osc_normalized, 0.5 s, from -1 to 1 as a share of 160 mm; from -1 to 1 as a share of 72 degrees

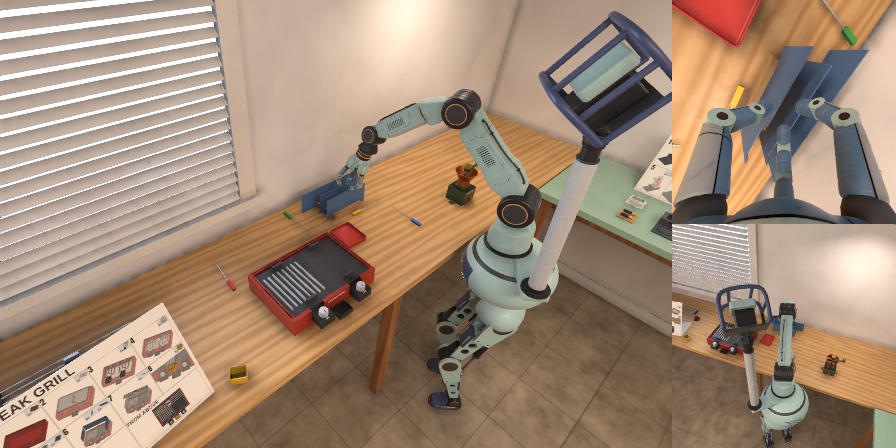R 592 -223 152, 36 2 -93, 75 -60 28, 30, tips 0 -23 147, 20 12 147, -20 11 147. Base. Camera 473 1170 1103, 8 -76 -64, -99 -14 4

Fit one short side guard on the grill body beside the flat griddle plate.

[0.189, -0.231, 0.006, 0.120, 0.032, 0.008, 0.61, 0.000, -0.001, 0.000, -0.003, -0.005, 0.000, 0.002, 0.003, 0.000, 0.000, 0.000, 0.000]
